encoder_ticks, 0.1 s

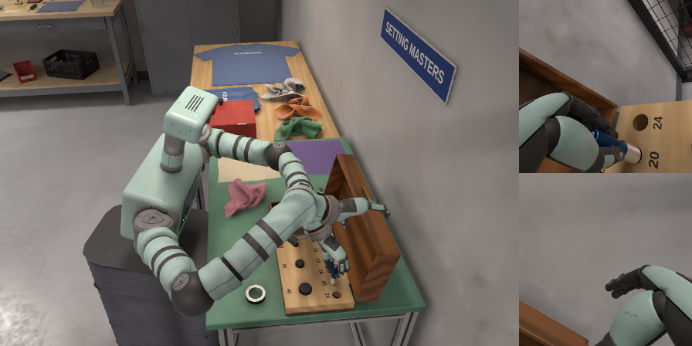R joints 104 78 -55 95 -118 60 -151, 657 -205 1164, 41 36 -84, 87 11 47, 81, tips 13 -10 103, 18 89 104, 3 90 105. L joints 111 12 -70 62 84 -79 74, 604 -180 931, 4 -2 -100, -89 46 -5, 7, tips 13 -30 104, 18 -51 105, 3 -49 105. Torso joints 142. Base. Camera 539 -955 1847, -14 79 -60, 99 16 -2
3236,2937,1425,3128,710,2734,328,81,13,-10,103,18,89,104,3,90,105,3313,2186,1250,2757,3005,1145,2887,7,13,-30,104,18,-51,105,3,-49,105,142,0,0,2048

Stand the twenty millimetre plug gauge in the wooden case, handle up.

3236,2937,1425,3128,709,2734,328,81,13,-10,103,18,89,105,3,90,105,3312,2185,1249,2755,3003,1147,2886,0,14,-45,99,17,-41,101,4,-44,102,142,0,0,2048
